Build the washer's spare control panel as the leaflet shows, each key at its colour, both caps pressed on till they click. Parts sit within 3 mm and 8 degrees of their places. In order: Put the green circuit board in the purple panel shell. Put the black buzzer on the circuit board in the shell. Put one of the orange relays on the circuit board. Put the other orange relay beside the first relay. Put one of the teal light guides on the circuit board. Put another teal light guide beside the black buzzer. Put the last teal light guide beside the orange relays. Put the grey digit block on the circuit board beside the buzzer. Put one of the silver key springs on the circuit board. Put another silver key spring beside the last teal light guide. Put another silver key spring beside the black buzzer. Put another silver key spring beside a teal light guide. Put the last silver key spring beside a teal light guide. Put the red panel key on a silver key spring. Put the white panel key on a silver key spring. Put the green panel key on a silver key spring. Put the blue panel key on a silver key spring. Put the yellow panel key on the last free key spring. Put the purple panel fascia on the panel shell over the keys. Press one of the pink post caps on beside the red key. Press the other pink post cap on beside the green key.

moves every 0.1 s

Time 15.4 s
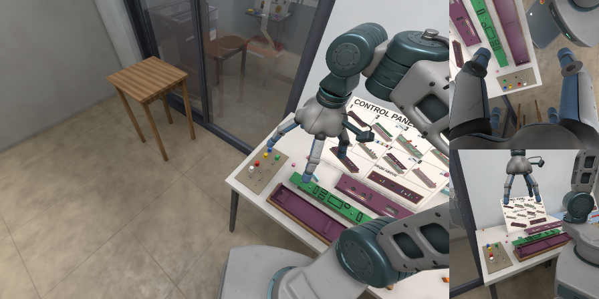C552 R557604333500600500402500521160t500407658i593500658m500593658r407500658e585548269 E513551

B500500426
B500500431
B500500437
B500500445
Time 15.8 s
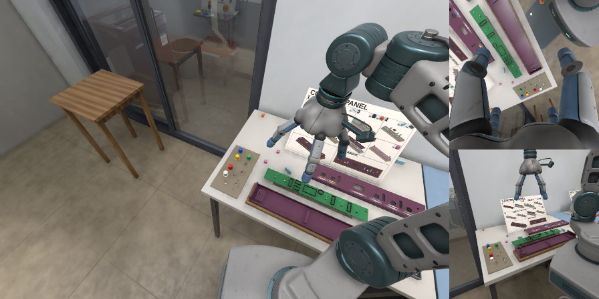C552 R557604333500600500402500521160t500407658i593500658m500593658r407500658e585548269 E513551

B500500454
B500500463
R499500500 B500500473
B500500484
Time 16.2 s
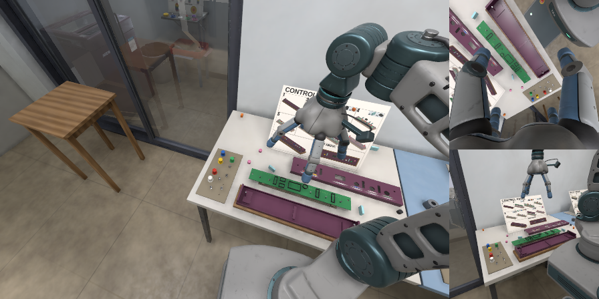C552 R557604333500600500402500521160t500407658i593500658m500593658r407500658e585548269 E513551

R499499500 B500500494
R499499500
hold
hold
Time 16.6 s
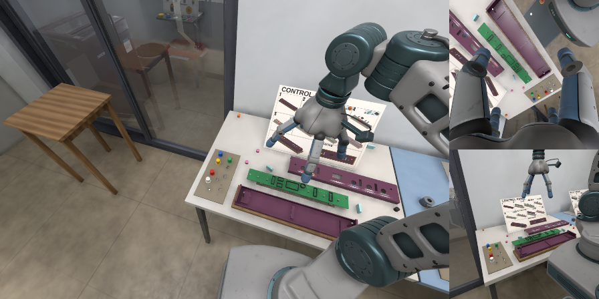C552 R557604333500600500402500522160t500407658i593500658m500593658r407500658e585548269 E513551

hold
E490500
E465501
E431502
E403503
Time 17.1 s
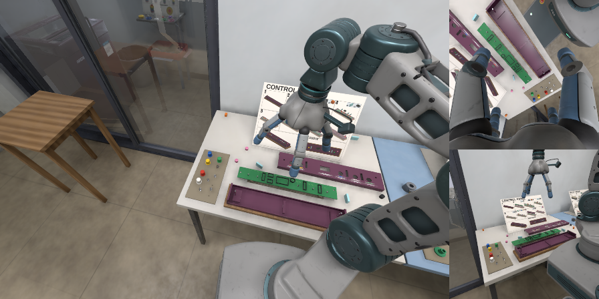C552 R544604339500600500400500509160t500407658i593500658m500593658r407500658e580548279 E505552

E391503
E400503
E427502
hold
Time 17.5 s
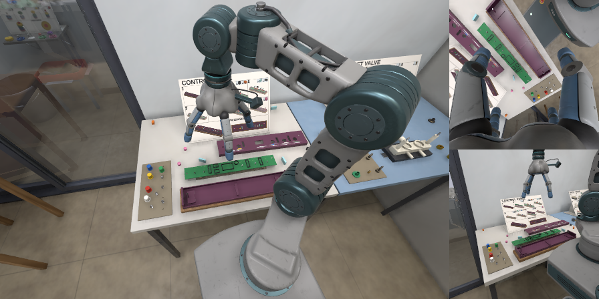C553 R494604347500600500406500467160t500407658i593500658m500593658r407500658e552548307 E481552

hold
hold
hold
hold
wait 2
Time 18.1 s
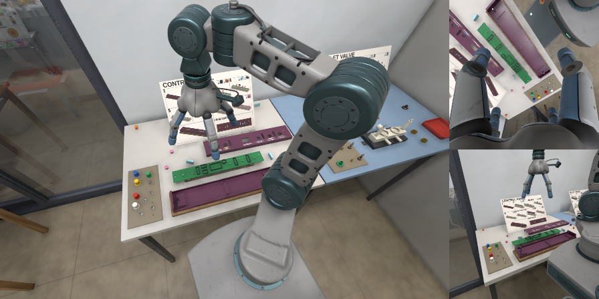C553 R487604346500600500408500461160t500407658i593500658m500593658r407500658e548548310 E477552

R501504501500506500500t500512500i488500500m500488500r512500500e502502494
R502508501500511500500e504504492
R503510500500514500500t500510499i489500499m500489499r511500499
R505511501500519500500t500506501i489500502m500489502r511500502
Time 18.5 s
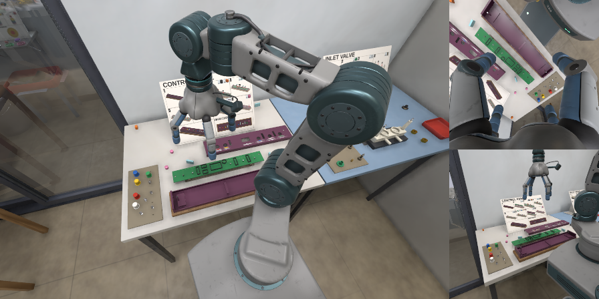C553 R488606346500600500404500474144t500419658i582500658m500582658r418500658e549548308 E477552

R507522503500531500500t500501500i499500500m500499500r501500500
R508532504500542500500
R509537504500548500500
R511537503500550500500
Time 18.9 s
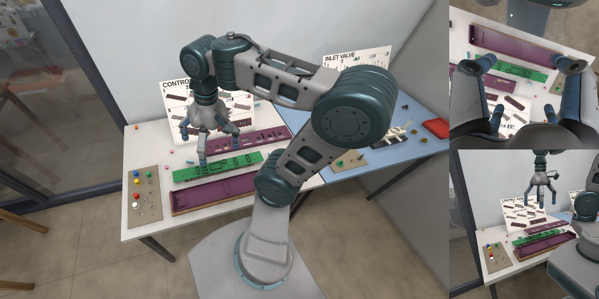C553 R491619348500600500404500529141t500420658i580500658m500580658r420500658e550549306 E477552

R510537503500551500500
R510537504500550500500
R510538504500550500500
R510538504501550500500
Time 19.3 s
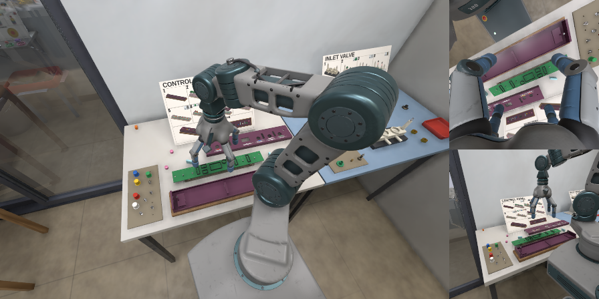C553 R495633349500600499442501581142t500420658i580500658m500580658r420500658e549549306 E477552

R510537504501550500500e494497507
R510535504500549500500e495495514
R510532504500544501500e495496516
R508528503500537501500e496499513
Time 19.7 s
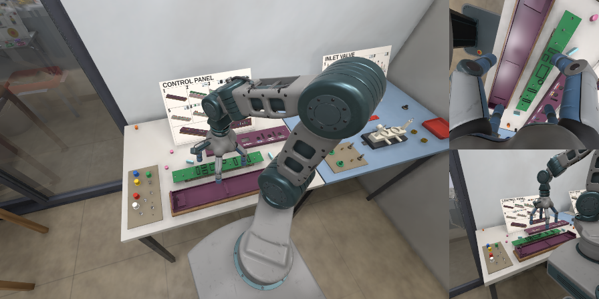C553 R500650351501600500518500598142t500420658i580500658m500580658r420500658e545547311 E477552

R505520501500528501500e497500510
R503513501501519500500e498501506
R502507501501510500500
R501504500500505501500
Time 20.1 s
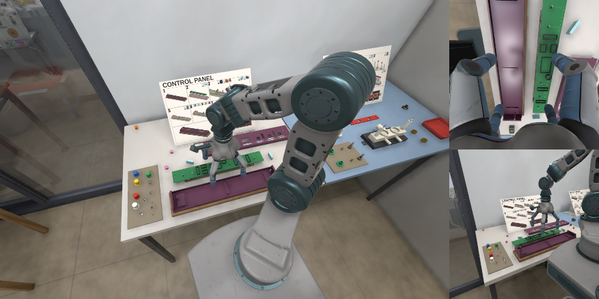C553 R501657352501600500547500588142t500420658i580500658m500580658r420500658e544548314 E477552

hold
R501500500500500500500
hold
hold
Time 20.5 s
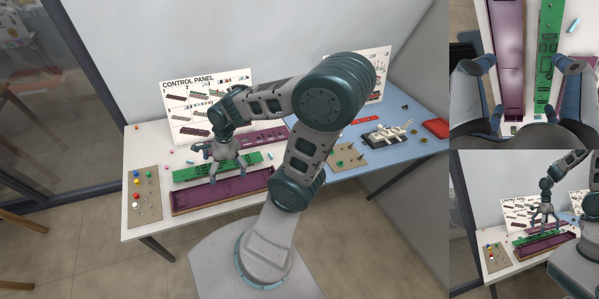C553 R502657352500600500549500587142t500420658i580500658m500580658r420500658e544548314 E477552

hold
hold
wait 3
R497508508t500508500i493500500m500493500r507500500
R494516516t500511500i489500500m500489500r511500500
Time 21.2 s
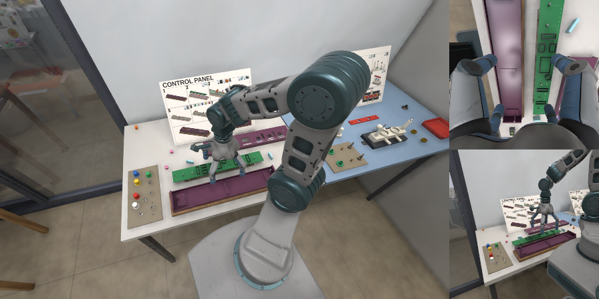C553 R501659354500600500548500588134t500424658i577500658m500577658r423500658e543548316 E477552

R491524524t500511500i489500500m500489500r511500500
R490529527t500509500i490500500m500490500r510500500
R491532526t500504500i496500500m500496500r504500500
R493532521t500504500i496500500m500496500r504500500
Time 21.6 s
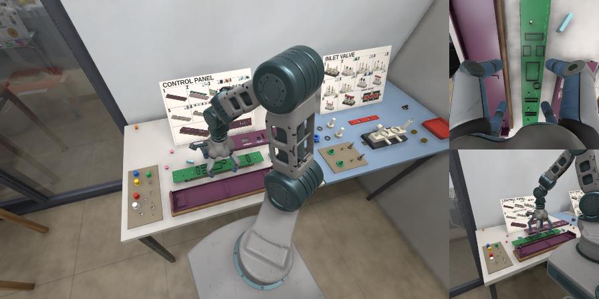C553 R497672364501600499548501588114t500434658i567500658m500567658r433500658e531552328 E477552

R495529514i497500500m500497500r503500500
R497525509t500510499i484500499m500484499r516500499
R499521506t500503500i496500500m500496500r504500500e492512513
R499516503t500498500i502500500m500502500r498500500
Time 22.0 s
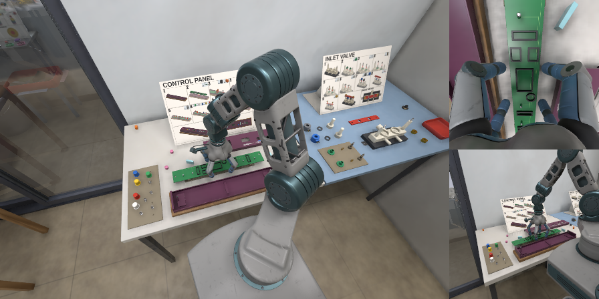C553 R496682368501600499548500588099t500440657i559500658m500559658r441500658e524557337 E477552

R500508501
hold
R500500500
hold
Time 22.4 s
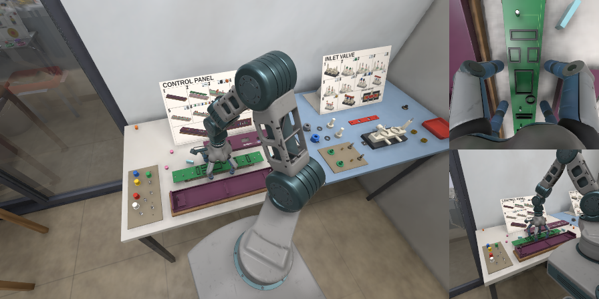C553 R496684368500600500548500588109t500436658i564500658m500564658r436500658e523559338 E477552

Rt500505500i496500500m500496500r504500500
hold
Rt500505500
Rt500505500i496500500m500496500r504500500
Rt500505500i496500500m500496500r504500500
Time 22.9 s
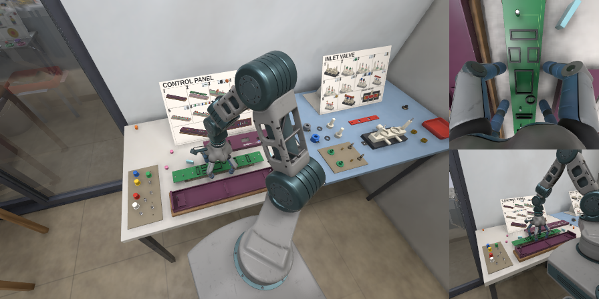C553 R496684368500600500548500588100t500441658i561500658m500561658r439500658e523559338 E477552

Rt500505500i496500500m500496500r504500500
Rt500505500i495500500m500495500r505500500
Rt500505500i495500500m500495500r505500500
Rt500505500i495500500m500495500r505500500
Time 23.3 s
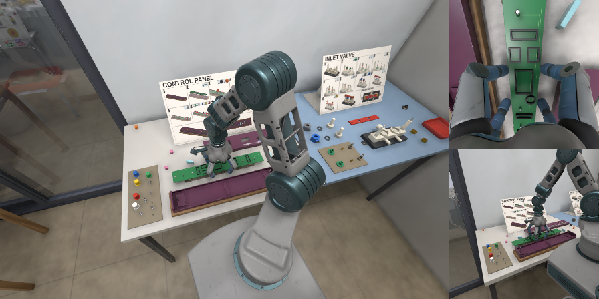C553 R496683368500600500548500588087t500449658i554500658m500554658r446500658e523559338 E477552

Rt500500499i495500500m500495500r505500500
Rt500499500i495500500m500495500r505500500
Ri500500499m500499499r505500499
Rt500501500i498500499m500498499r502500499
Rt500505500i493500499m500493499r507500499
Rt500508499i487500498m500488498r511500498
Rt500509498i486500497m500486497r514500497
hold
R500498500i488500498m500487498
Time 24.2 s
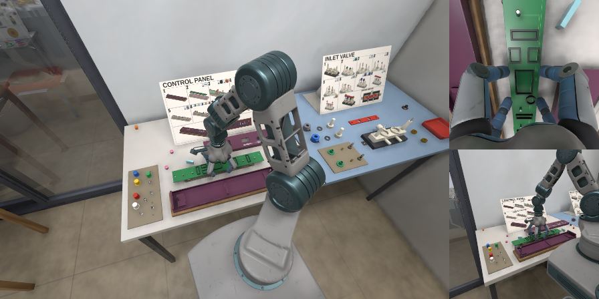C553 R496684368500600500548500588080t500451657i550500657m500550657r451500657e523559338 E477552

R500490499
R500480497
R500472489
R501469481
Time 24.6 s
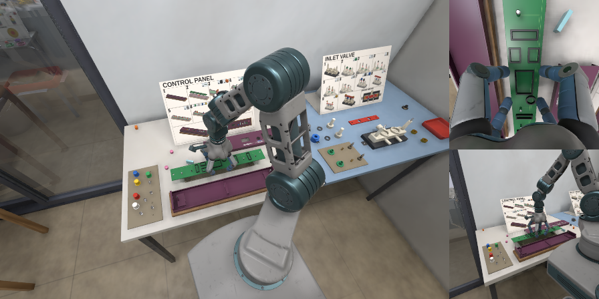C553 R496676366500600500548500587080t500451657i550500657m500550657r451500657e527555333 E477552

R501475471
R501485464
R501493461
R502497461e517497479
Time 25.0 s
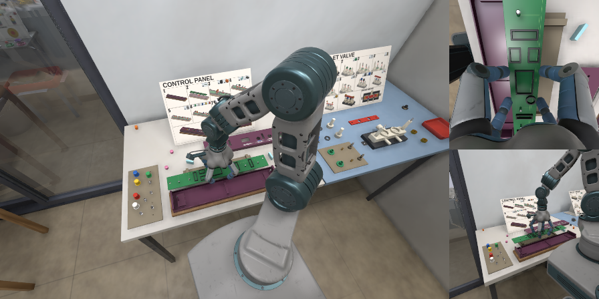C553 R496669350500600501548499588080t500451657i550500657m500550657r451500657e534550322 E477552

R505499464e517500481
R509500469e515500484
R510502482e512500489
R511504493e508502493
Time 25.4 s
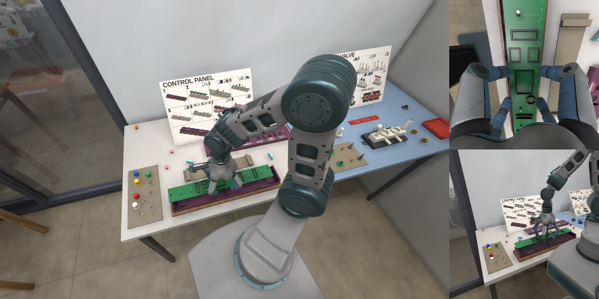C553 R500669340500600500548499588080t500451657i550500657m500550657r451500657e540549315 E477552

R509503499e505502496
R506501501e503502498
R502500501
hold
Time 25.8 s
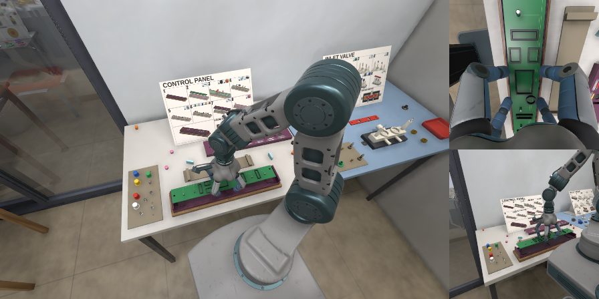C553 R502670340500600500548500588080t500451657i550500657m500550657r451500657e541551314 E477552

hold
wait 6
R501500500
R502502501501500500500
R503503501
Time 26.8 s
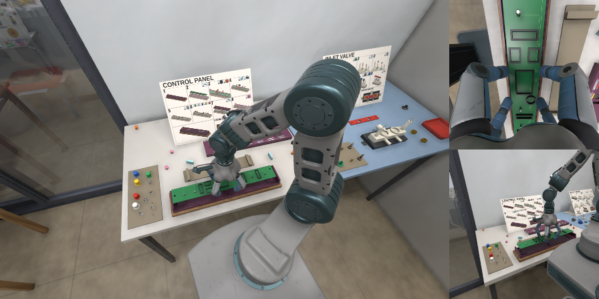C553 R503671340500600501548499588080t500451657i550500657m500550657r451500657e541551314 E477552

R503504501501500500500
R503504501e501503498
R502504500
R502504500
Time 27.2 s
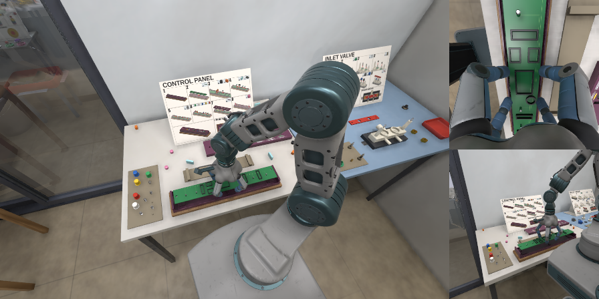C553 R504672340500600501548499587080t500451657i550500657m500550657r451500657e541551314 E477552

R500504500
R500505500
R500505500
R500505500
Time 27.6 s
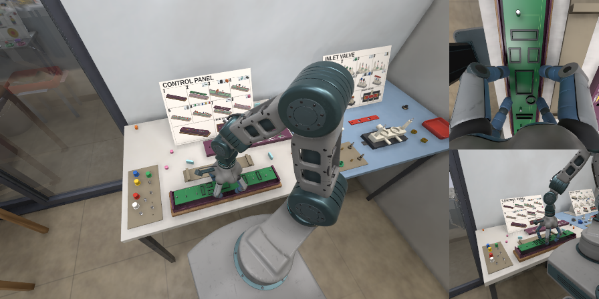C553 R504675340500600501548499588080t500451657i550500657m500550657r451500657e540552315 E477552

R500504500
R500504500501500500500
R500505500
hold
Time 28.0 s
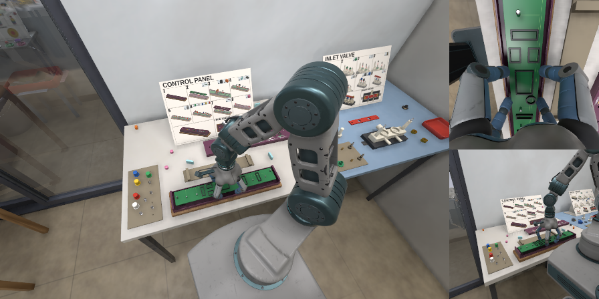C553 R504677340500600502548498588080t500451657i550500657m500550657r451500657e538553316 E477552

R500501500t500506500i487501498m499487498r512501498
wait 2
Rt500506499i488501498m499487498r513501498
Ri488501498m499487498r513501498
Ri488501498m499487498r513501498
Ri488501498m499487498r513501498
Ri490501499m499488497r512501498
Rt500498502i500501501m499497501r497501502
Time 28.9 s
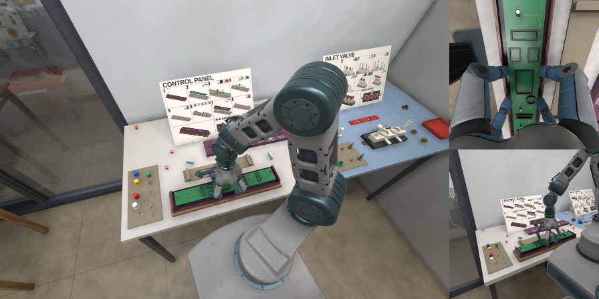C553 R504677340500600502548498588080t500451657i550500657m500550657r451500657e538553316 E477552

Rt500484504i531501502m499515504r469501503
Rt500465503i554500494m500534503r448500496
Rt500462499i560500486m500539499r433500481
Ri541500484m500526497r458500484
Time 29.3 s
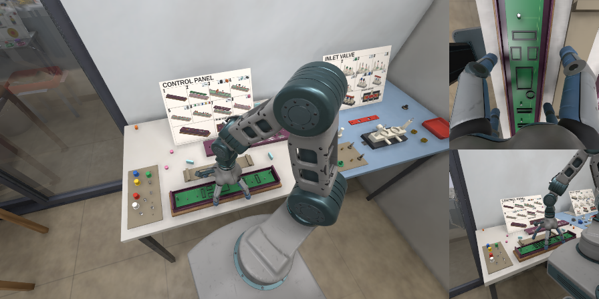C553 R504677340500600502548499588149t500415660i605500652m500583661r395500652e538553316 E477552

Rt500486496i522500487m500516496r479500487
Ri513500490m500507498r488500490
Ri510500492r490500492
R500497500t500507500m500494499
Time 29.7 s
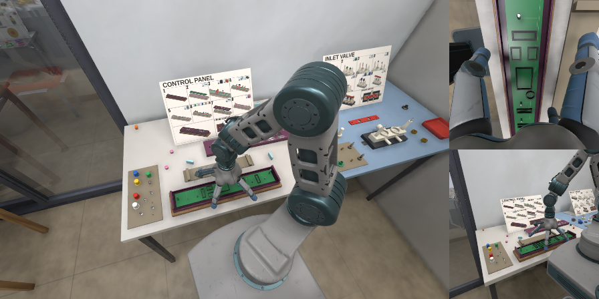C553 R504677340500600502548498588160t500407657i622500640m500593658r377500639e538553316 E477552

R502487501t500513501m500489500
R507477504t500512500m500489499
R521474512499502500500t500511500m500489500
R534478520499504500500t500511500m500489500
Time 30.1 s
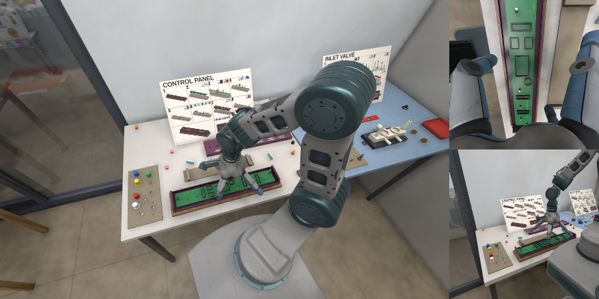C553 R510668344500600501550499587137t500423658i624500638m500579658r376500638e545550312 E477552

R544489526500505500500t500511500m500488500
R548498528500505499500t500511500m500489500
R549502529499505499500t500511500m500489500
R549503529500505500500t500511500m500489500
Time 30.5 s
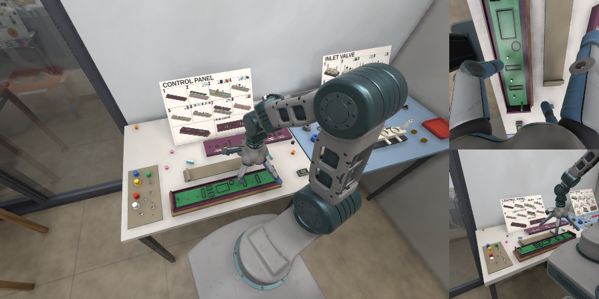C553 R530667356500600500556500583109t500437658i624500638m500566658r376500638e554550311 E477552

R549503529500505500500t500511500m500489500
R549502529500506499500t500511500m500489500
R549502529500506499500t500512500m500488500
R549502528501505499500t500512500m500488500
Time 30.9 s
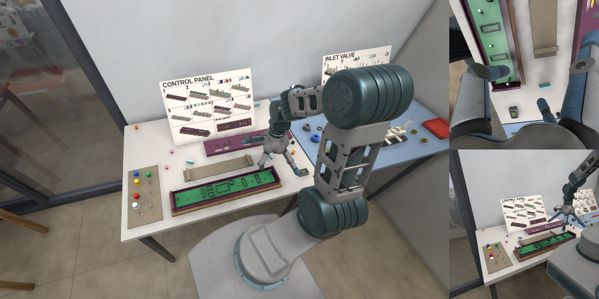C553 R551668368500600500562500578082t500451658i624500638m500552658r376500638e560552316 E477552

R550502528501505500500t500513500m500488500e518511515
R549502529500505500500t500513500m500487500e519512517
R549502529500505499500t500513500m500487500e519514518
R547502529500505499500t500513500m500487500e518513519
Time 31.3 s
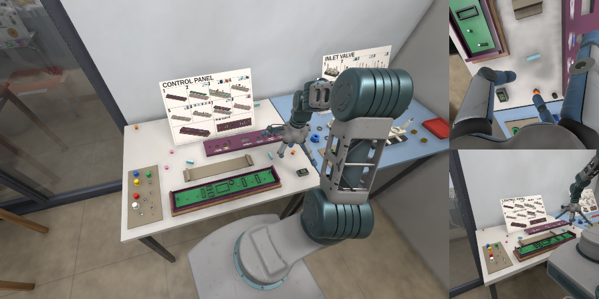C553 R571669380500600499567500574051t500468658i624500638m500537658r376500638e567557324 E477552

R544503525501505500500m500487500
R537504522501504500500t500506499m500488499
R525508515501503499500t500505498m500494498r501500501
R513511508t500514494i497500503m500483492r503500503
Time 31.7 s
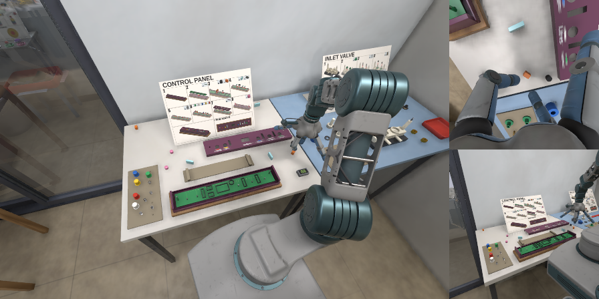C553 R585671388500600500571500570029t500477657i624500638m500525657r376500638e574562331 E477552

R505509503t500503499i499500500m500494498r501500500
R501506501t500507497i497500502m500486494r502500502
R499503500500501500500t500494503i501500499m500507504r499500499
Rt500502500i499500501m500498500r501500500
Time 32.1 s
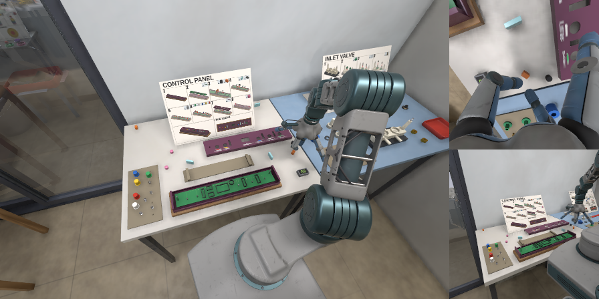C553 R586674388500600500571500570013t500483654i622500640m500515653r378500640e575563333 E477552

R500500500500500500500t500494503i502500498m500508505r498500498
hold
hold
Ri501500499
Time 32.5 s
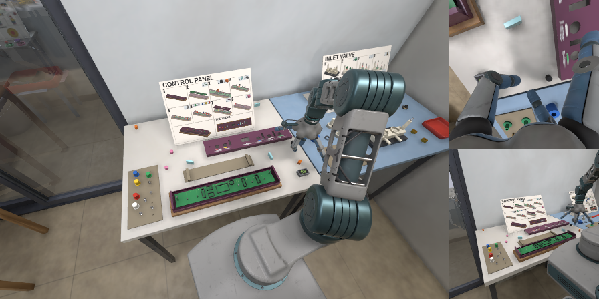C553 R586674388500600500571500570025t500478657i623500638m500522657r376500638e575563333 E477552

hold
hold
hold
R501491506500505500500
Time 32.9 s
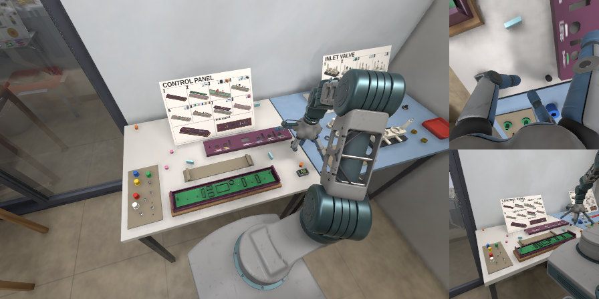C553 R586674388500600500571500570026t500477657i624500638m500522658r375500638e575563333 E477552

R503485514500512500500
R505491526500522500500
R507502534500528500500
R505508530500524500500
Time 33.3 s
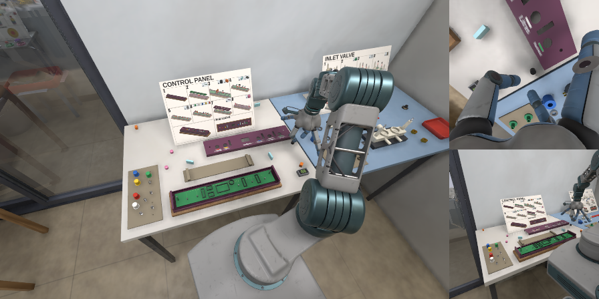C553 R588671400500600500590500543026t500477657i624500638m500523658r375500638e574566339 E477552

R503509519500516500500
R502507508500508500500
R501505503501503500500
hold
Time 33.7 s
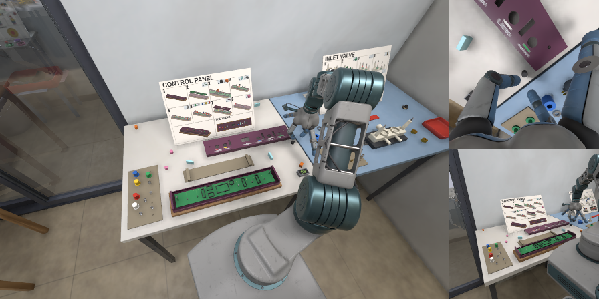C553 R589674403499600500595501532026t500477657i624500638m500523658r375500638e575570345 E477552

hold
R500500500
hold
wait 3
R497508502
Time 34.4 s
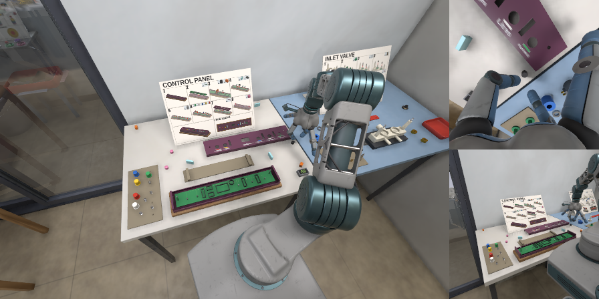C553 R589674403500600500595500533026t500477657i624500638m500523658r375500638e575569344 E477552

R494516504
R494521504
R496521503
R499517501
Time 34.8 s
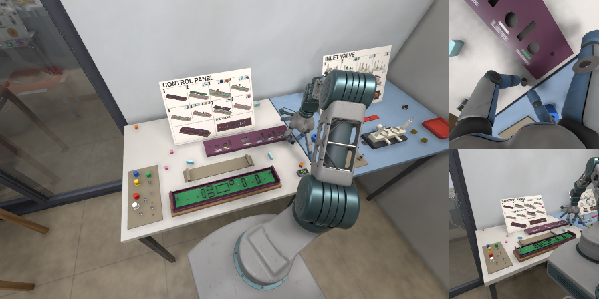C553 R587682405500600500595500533026t500477657i624500638m500523658r375500638e574573349 E477552

R500513500
Re502505500
R500502500
hold
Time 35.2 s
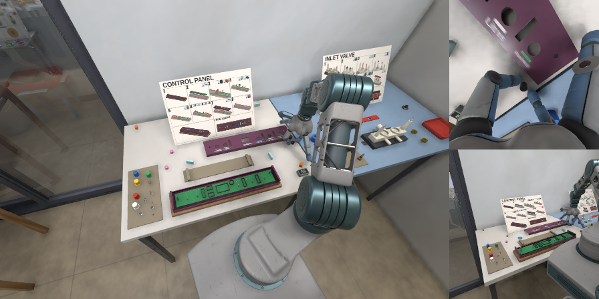C553 R587685405500600500595500533026t500477657i624500638m500523658r375500638e575575349 E477552

hold
Rt500505500m500495500
hold
Rt500505500m500494500
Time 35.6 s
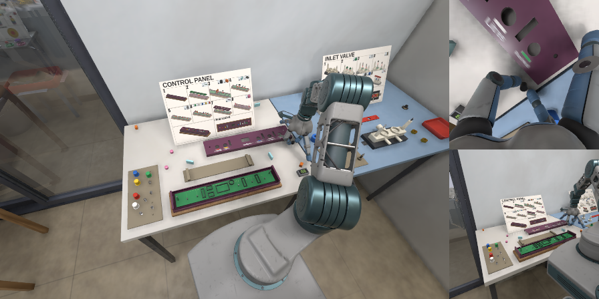C553 R587685405500600500595500533020t500481657i624500638m500520658r375500638e575575349 E477552

Rt500505500m500494500
Rt500505500m500494500
Rt500503500m500497500
Rt500502498i499500501m500495497r502500502
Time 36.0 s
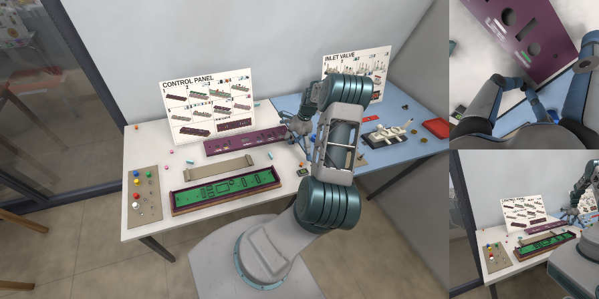C553 R587685405500600500595500533013t500484658i624500638m500516659r375500638e575575349 E477552

Rt500504497i495500505m500491495r507500506
Ri493500506
Rt500506498i493500506m500491496r507500506
Ri493500505r507500505
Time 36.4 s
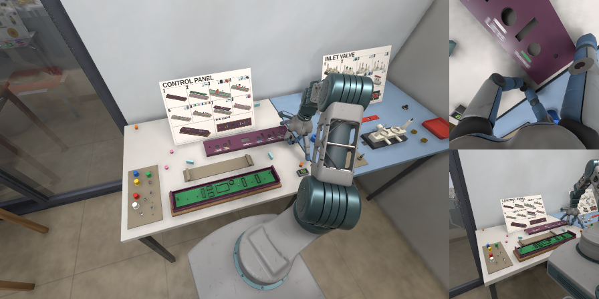C553 R587685405500600500595500533011t500484657i618500643m500515658r382500643e575575349 E477552

Ri493500505r507500505
Ri493500505r507500505
Ri493500505r507500505
Ri493500505r507500505
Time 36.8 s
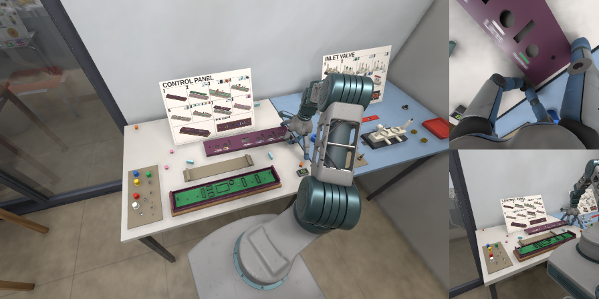C553 R587685405500600500595500533011t500485658i612500648m500515658r390500649e575575349 E477552

R500495499i493500505r505500503
R499485499
R494474496500498499500
R486466490500496499500i500500499r501500501
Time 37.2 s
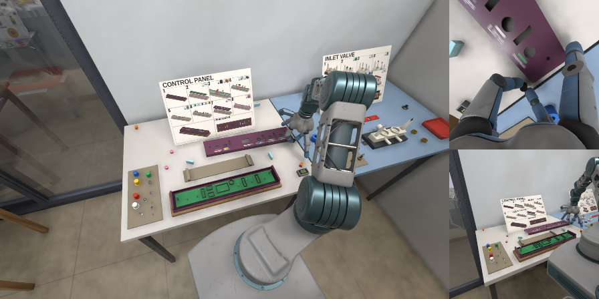C553 R586679404500600501594500534011t500485658i606500652m500515658r395500652e574572347 E477552

R476467482499493500500r502500501
R467478474499490500500i500500499
R461490469499488500500i496500502r499500499
R459497468499487500500r501500500e485485476
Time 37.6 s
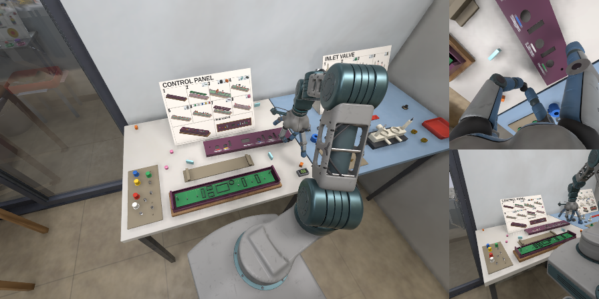C553 R573670394501600500589499546011t500485658i605500651m500515658r397500653e567561336 E477552

R458499468499487501500
R458500467499488501500
R458500468500488500500
R458500468500487500500
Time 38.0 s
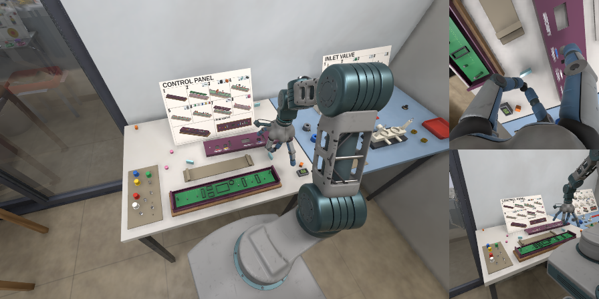C553 R557670382500600500580500560011t500485658i602500653m500515658r398500653e561556327 E477552

R458500467499487501500
R458500467499487501500
R458500468499487500500
R458499468499487500500
